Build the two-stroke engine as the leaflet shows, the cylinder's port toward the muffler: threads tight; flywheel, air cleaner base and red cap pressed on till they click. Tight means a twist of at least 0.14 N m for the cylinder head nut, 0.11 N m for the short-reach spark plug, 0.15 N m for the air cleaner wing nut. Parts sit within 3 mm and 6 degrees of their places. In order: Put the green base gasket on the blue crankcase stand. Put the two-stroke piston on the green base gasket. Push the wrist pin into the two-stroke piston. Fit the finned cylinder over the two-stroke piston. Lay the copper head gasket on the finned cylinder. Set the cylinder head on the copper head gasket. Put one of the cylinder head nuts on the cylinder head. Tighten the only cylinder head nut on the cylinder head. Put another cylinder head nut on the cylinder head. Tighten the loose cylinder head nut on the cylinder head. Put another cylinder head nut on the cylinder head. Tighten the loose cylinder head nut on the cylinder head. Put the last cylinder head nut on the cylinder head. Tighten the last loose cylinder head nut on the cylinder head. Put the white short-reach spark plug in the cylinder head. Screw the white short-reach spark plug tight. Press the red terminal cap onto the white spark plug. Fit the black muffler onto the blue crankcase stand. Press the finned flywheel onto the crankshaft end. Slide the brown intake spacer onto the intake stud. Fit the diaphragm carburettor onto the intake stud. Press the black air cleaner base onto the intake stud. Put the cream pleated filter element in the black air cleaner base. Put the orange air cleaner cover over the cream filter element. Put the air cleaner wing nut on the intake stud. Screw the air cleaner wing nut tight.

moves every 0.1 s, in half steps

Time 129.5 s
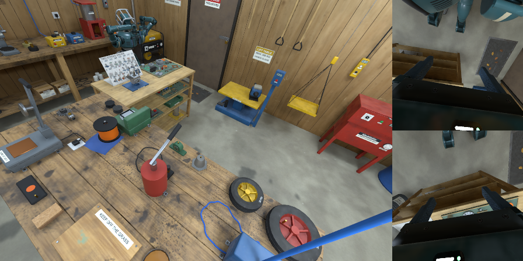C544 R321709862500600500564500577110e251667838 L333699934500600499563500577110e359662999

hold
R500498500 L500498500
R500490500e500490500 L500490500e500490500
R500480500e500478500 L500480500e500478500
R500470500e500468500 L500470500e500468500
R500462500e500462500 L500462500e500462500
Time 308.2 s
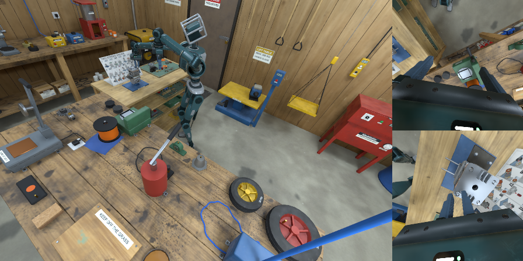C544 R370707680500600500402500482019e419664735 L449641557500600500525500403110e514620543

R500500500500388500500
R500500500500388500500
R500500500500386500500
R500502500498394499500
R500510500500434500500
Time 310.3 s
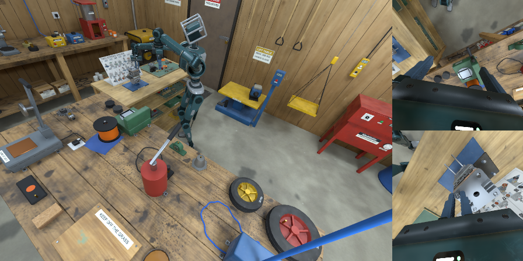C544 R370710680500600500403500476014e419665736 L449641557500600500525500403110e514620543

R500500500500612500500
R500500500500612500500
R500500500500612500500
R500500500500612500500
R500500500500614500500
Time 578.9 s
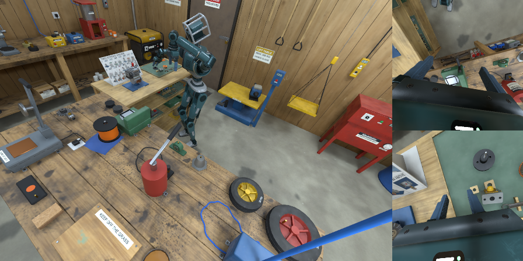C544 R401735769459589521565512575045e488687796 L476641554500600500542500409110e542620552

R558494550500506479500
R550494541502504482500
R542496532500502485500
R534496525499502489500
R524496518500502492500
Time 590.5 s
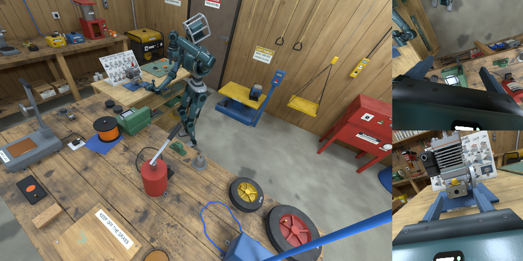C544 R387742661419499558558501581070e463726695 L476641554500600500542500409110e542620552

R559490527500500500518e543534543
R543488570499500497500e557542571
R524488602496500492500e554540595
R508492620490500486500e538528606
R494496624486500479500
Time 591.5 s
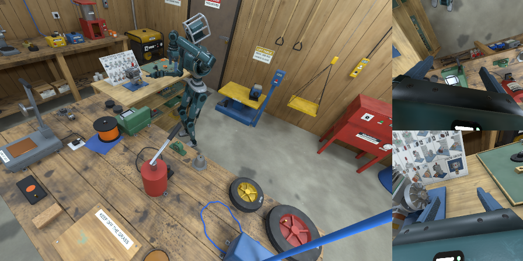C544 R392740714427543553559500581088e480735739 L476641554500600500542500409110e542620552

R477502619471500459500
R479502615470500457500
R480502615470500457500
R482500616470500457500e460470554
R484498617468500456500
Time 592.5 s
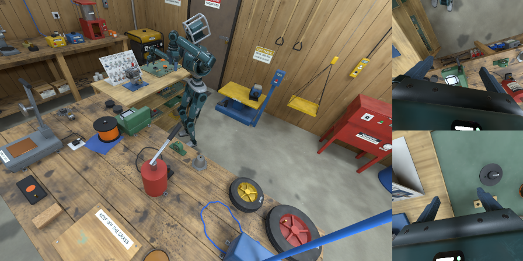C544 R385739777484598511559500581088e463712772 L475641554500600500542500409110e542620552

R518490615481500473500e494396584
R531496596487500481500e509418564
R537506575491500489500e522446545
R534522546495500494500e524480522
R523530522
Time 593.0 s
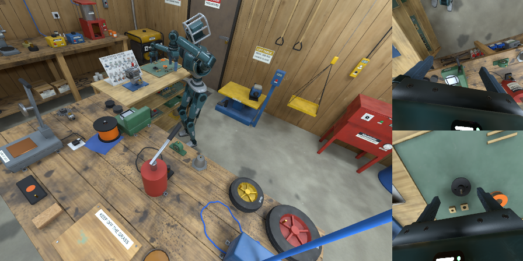C544 R392739800499600500558501581088e465694787 L476641554500600500542500409110e542620552

R511522506
R502508501
hold
R500500500
hold
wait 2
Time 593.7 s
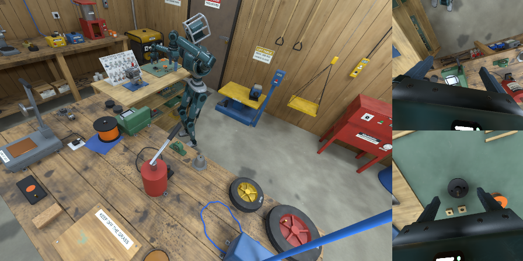C544 R394742801499600500558500581088e467695787 L476641554500600500542500409110e542620552

R508512494501498498500
R512522487501496496500
R509532490
R503538497
R500540500
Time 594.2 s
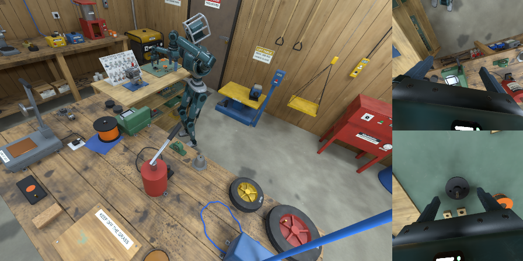C544 R395749800501600500557499582088e468698786 L476641554500600500542500409110e542620552

R500540500500500500490
R500540500
R500538500
R500526500
R500514500
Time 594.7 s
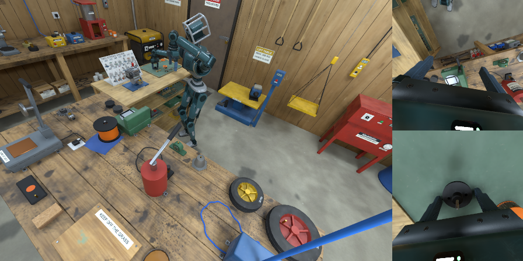C544 R396758800501600500557499582078e468701784 L476641554500600500542500409110e542620552

hold
hold
R498500499500500500477
hold
hold
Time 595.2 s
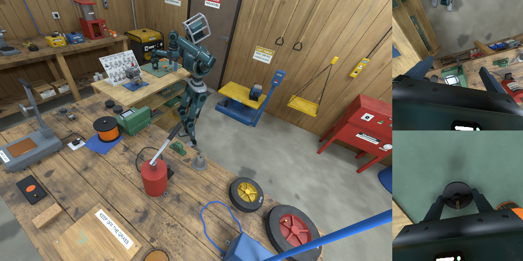C544 R395759799501600500557499582066e468701784 L476641554500600500542500409110e542620552

hold
hold
hold
R500478500
R502460494
R508460473503500505500
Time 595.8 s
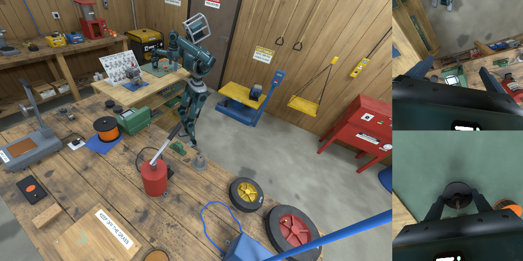C544 R395754799501600501557499582065e468700785 L475641554500600500542500409110e542620552

R513472445506498508500
R516478415508498513500
R515480392511498518500e542538486
R513484380516500524500e538540480
R507488377518500529500e527536479
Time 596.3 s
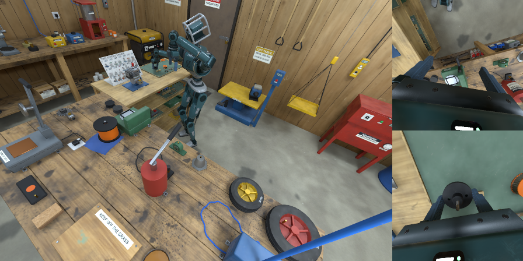C544 R399748776486598511556499583065e479707783 L476641554500600500542500409110e542620552

R503490377519498533500e515530478
R501492377521498534500e502530473
R499494376522500536500e486532466
R497494377523500539500e474538456
R494494379525500541500e467546439
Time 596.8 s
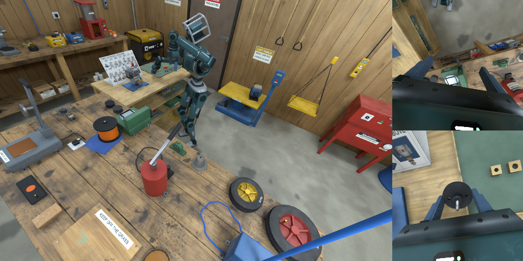C544 R399746743455584530556500583065e478716775 L476641554500600500542500409110e542620552

R494494379527502542500e462550421
R495496377527502540500e462550406
R493496376527500540500e465546397
R493494376527500540500e475544385
R493494376527502540500e504548367
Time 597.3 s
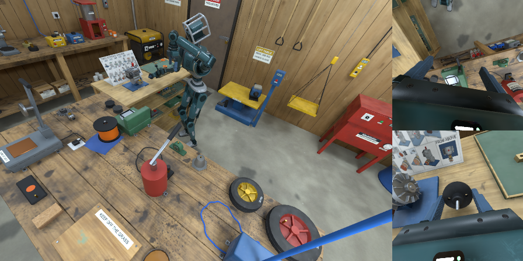C544 R397745710430552549557500582065e468729749 L476641554500600500542500409110e542620552

R493494374525502539500e532544353
R496494373524500537500e538528353
R494494372523500532500e513506366
R493498376523500528500
R487498387518502522500
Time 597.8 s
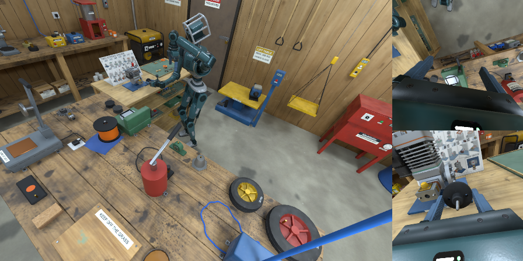C544 R396743675420515558558501581065e472734711 L476641554500600500542500409110e542620552

R483498400513500519500
R476496430510500514500
R466498460506500506500
R460500494503500503500
R462502513501500503500
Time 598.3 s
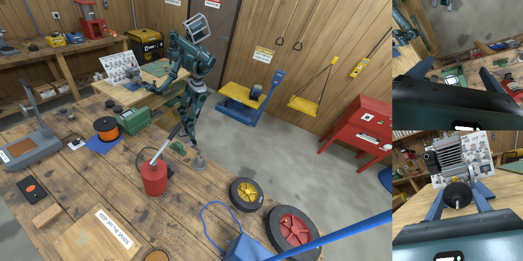C544 R388742659419501559559500581065e464725693 L476641554500600500542500409110e542620552

R476502517502500501500
hold
hold
hold
hold
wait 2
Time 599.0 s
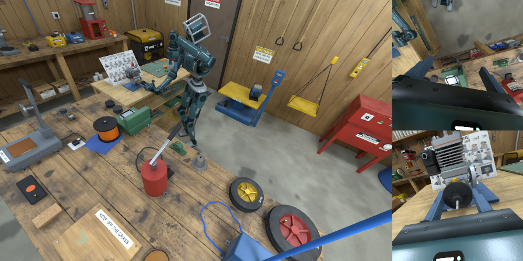C544 R385743661419500559559500581065e463725694 L476641554500600500542500409110e542620552

hold
R498500499
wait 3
R499500502
R495500503
R490498505
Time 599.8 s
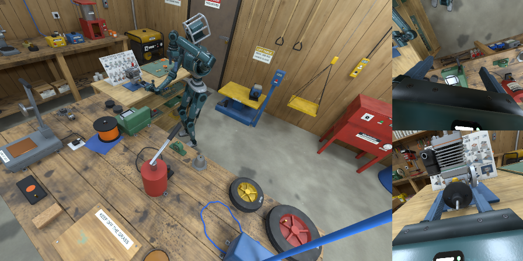C544 R385743661419500559559500581065e462725694 L476641554500600500542500409110e542620552

R489498507
R490498505500498500500
R492498506
R492500506
R492500506
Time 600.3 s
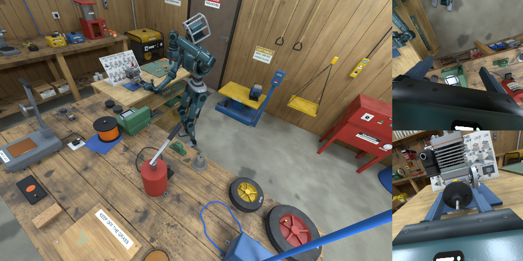C544 R382742663418500558558500582065e461725695 L476641554500600500542500409110e542620552

R492500504
R492500504
R492500506
hold
hold
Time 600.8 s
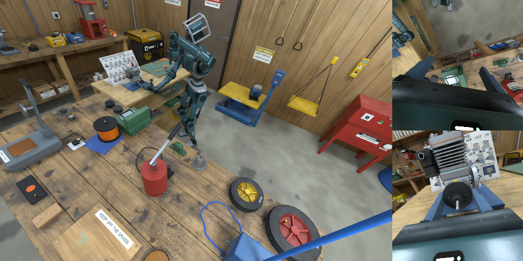C544 R380742664419500558558500581065e460725696 L476641554500600500542500409110e542620552

hold
R495500503
R492500506
R487500508
R484500512
R479500514
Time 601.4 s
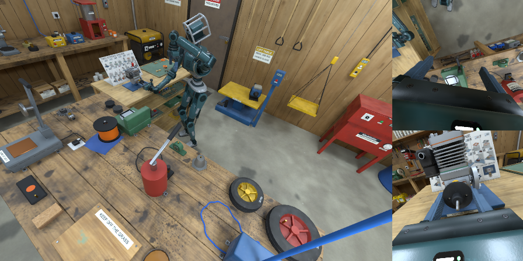C544 R380742664418500558558500582065e460725696 L476641554499600500542500409110e542620552

R476500517
hold
R476498516500500500500
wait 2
R484498512
R490498505
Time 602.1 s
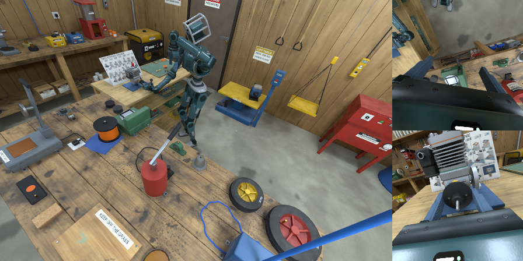C544 R380742664419501558558500581065e460725696 L476641554500600500542500409110e542620552

R497498501
R503498497
R505498497
hold
hold
R503500499500500500515
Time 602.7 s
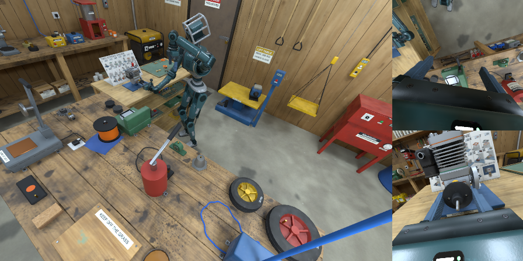C544 R380742664419501558558500581065e460725696 L475641554500600500542500409110e542620552

R501500498
R500500500
hold
hold
R500500500
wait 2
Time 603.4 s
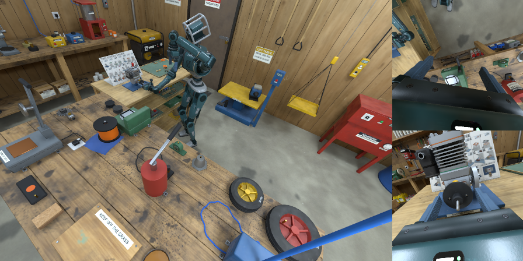C544 R380742664419501558558500581080e460725696 L476641554500600500542500409110e542620552

R524500483
R549500465
R565500453
R569500455499500502500e523498474
R566500477497500503500e513504500
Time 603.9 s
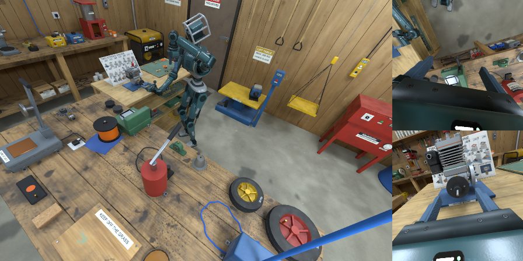C544 R393742655418500558558500582080e466725691 L476641554500600500542500409110e542620552

R560500510495502503500e511518531
R552502554490502499500e529538568
R546502588486500498500e557548593
R535502614478502495500e567544607
R526504625473504494500e567532607
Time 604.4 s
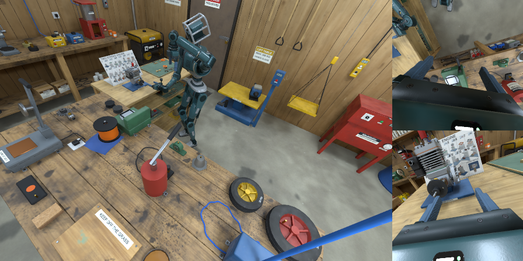C544 R406743671419509558558509581080e476734710 L476641554500600500542500409110e542620552

R516506629468506490500e574522599
R512506629464508489500e577512587
R512506629462510486500e568502584
R510506627461510485500
R508508626457514482500
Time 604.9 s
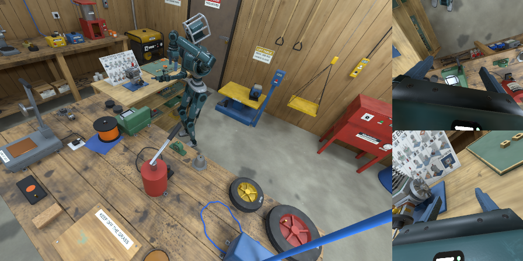C544 R410744706426538555566528570080e494737735 L476641554500600500542500409110e542620552

R508508626456516480500
R509506624457518478500
R509506624457518478500
R510506623455520477500
R510504621457522476500
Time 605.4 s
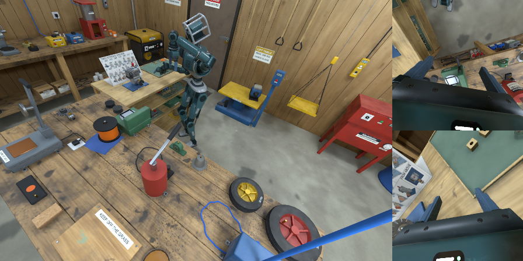C544 R412746740445572543582537544080e503731751 L476641554500600500542500409110e542620552

R512502621460522475500
R514500622460522473500
R516498622465524472500
R516498622467524473500
R518496623470522474500
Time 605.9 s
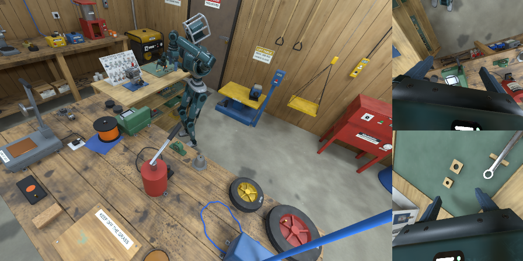C544 R416746773473594523596525513080e498728760 L476641554500600500542500409110e542620552

R520496622472520475500e471456571
R525496621476518478500e492428598
R529494620479516479500e506410602
R531496608485512483500e511410585
R531500594490508486500e511422564
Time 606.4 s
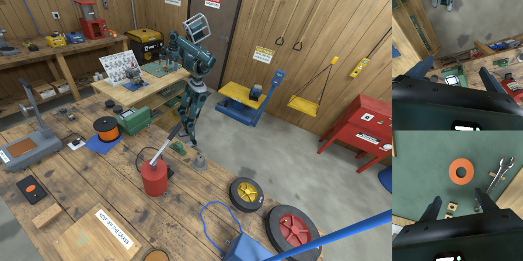C544 R423745804495600504600505494080e495709783 L476641554500600500542500409110e542620552

R525510567493506489500e508452536
R518516541495502494500
R510514520
hold
hold
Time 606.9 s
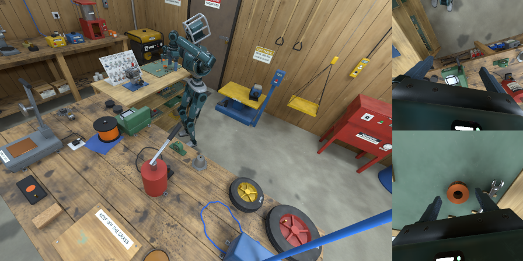C544 R427747815500600500600500492080e496703788 L476641554500600500542500409110e542620552

hold
hold
R498506493503500499500
R498514487503500497500
R499522489
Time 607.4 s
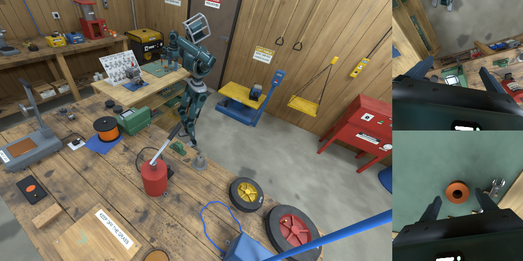C544 R427749813501600501600499492080e496703787 L476641554500600500542500409110e542620552

R499526496501500498492
R500526500500500500500
R500526500
R500520500
R501512498
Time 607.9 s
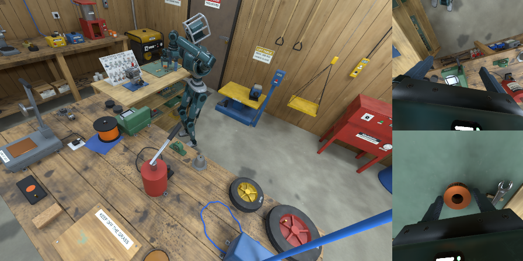C544 R427756813501600501600499492072e496705786 L476641554500600500542500409110e542620552

hold
hold
R497500501500500500482
hold
R500500500
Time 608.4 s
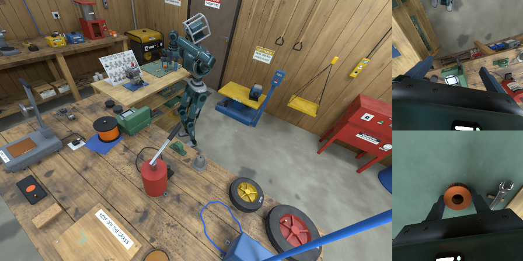C544 R427756813501600501600499492059e496705786 L476641554500600500542500409110e542620552

hold
hold
hold
R500500500500500500495e503494505
Re507482513
Re507474517
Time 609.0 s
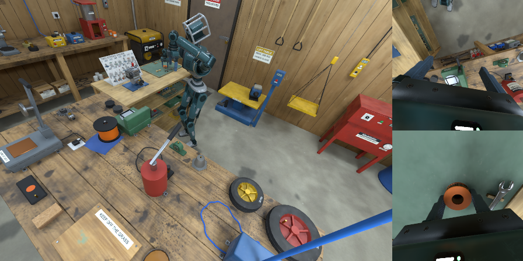C544 R427756813501600501600499492058e497704787 L476641554500600500542500409110e542620552

R500494500e507472517
R498472499e504476514
R493450496501500503500
R474440481502498507500
R454444460503496511500
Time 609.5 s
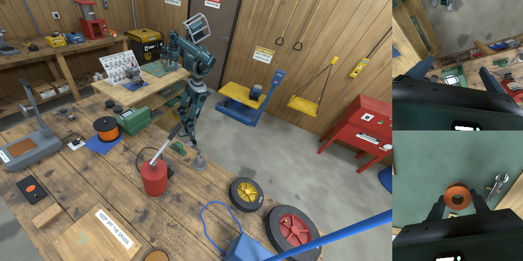C544 R423746810498600503600503493058e497698790 L476641554500600500542500409110e542620552

R438458430503494516500
R435472406506494521500
R442484392509494524500
R453492383508494528500
R463500377509494532500
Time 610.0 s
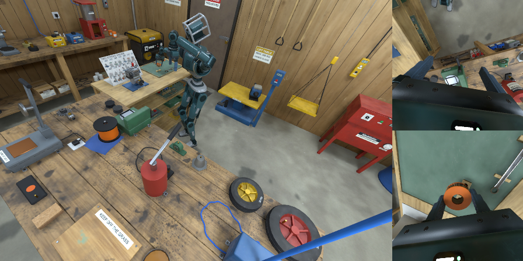C544 R408740783476597510597524500058e494702788 L476641554500600500542500409110e542620552

R472506376509496532500
R478508376510496535500
R482508377512496535500e501546465
R488508379516496536500e495552456
R490510377518496535500e485550455
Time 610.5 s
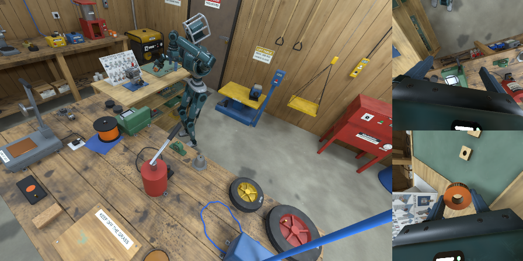C544 R403742750446582520584553508058e494712780 L476641554500600500542500409110e542620552

R494510379523492532500e473546454
R499508378532486531500e463548444
R502508379540484527500e458550432
R502508379545482523500e455552417
R504506380551482518500
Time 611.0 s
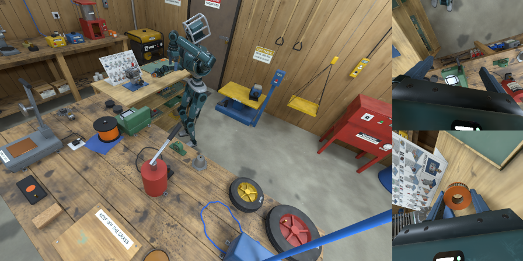C544 R403745717425556535566564539058e484726763 L476641554500600500542500409110e542620552

R507506378556484516500
R507504378558488514500e466540380
R507502378560490510500e473530374
R509500377561492505500
R507498377560496502500
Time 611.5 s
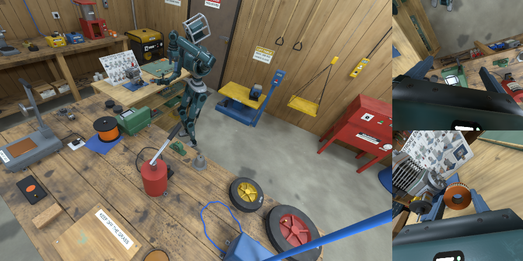C544 R405745684417525550556537574058e474735731 L476641554500600500542500409110e542620552

R503498377556500501500
R500496379551502499500
R491494388541502496500
R482492404532502498500
R468492435523502499500
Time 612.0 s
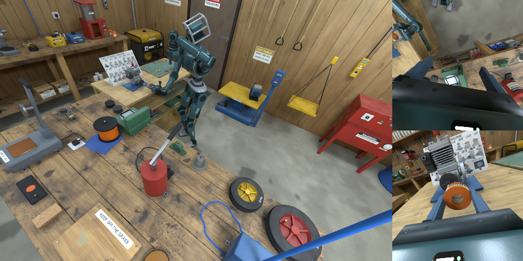C544 R403743654418503558558505581058e467728696 L476641554500600500542500409110e542620552

R458492468515502498500
R454496498507502498500
R460500515502500501500
R476502516
hold
